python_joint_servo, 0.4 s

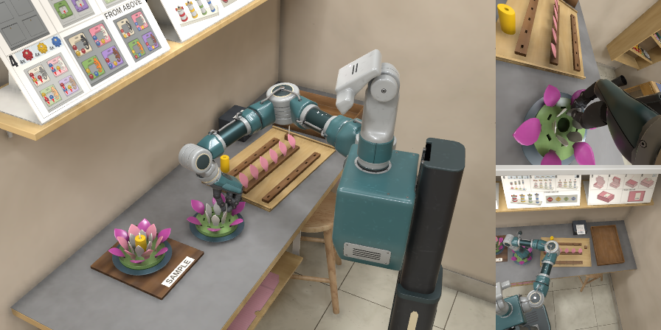R joints 90 37 -101 97 99 -110 -163, 464 -164 61, 4 7 -100, -73 -68 -7, 0, tips 15 40 124, 23 51 125, 7 52 125, -10 43 56, -22 42 51. Torso joints 650. Base. Camera -10 1113 1125, 25 -79 -56, -95 -30 0
arm.servo_j([1.572, 0.647, -1.764, 1.686, 1.732, -1.921, -2.847])
arm.gripper.move(0.000)
arm.move_thumb(0.015, 0.040, 0.124)
arm.move_index(0.023, 0.051, 0.125)
arm.move_middle(0.007, 0.052, 0.125)
arm.move_ring(-0.010, 0.043, 0.056)
arm.move_little(-0.022, 0.042, 0.051)
torso.move(0.650)
base.move(0.000, 0.000, 0.000)

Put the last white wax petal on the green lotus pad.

arm.servo_j([1.564, 0.647, -1.766, 1.682, 1.723, -1.914, -2.851])
arm.move_thumb(0.017, 0.054, 0.119)
arm.move_index(0.022, 0.042, 0.122)
arm.move_middle(0.006, 0.046, 0.122)
arm.move_ring(-0.010, 0.044, 0.055)
